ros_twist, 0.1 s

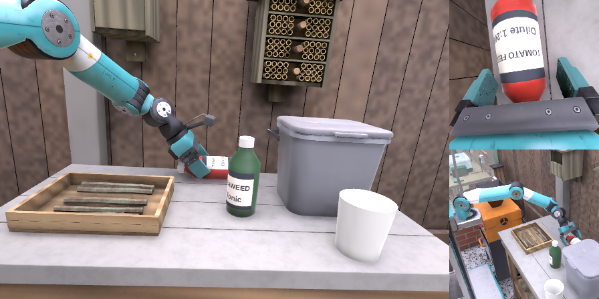R 773 -527 46, 11 -64 -76, -99 -4 -11, 94. Camera 62 -542 284, 96 -6 -26, -5 -100 7

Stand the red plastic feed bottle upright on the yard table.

twist: {linear: {x: 0.003, y: 0.000, z: -0.013}, angular: {x: 0.02, y: 0.02, z: -0.01}}
gripper: {position: 0.094}
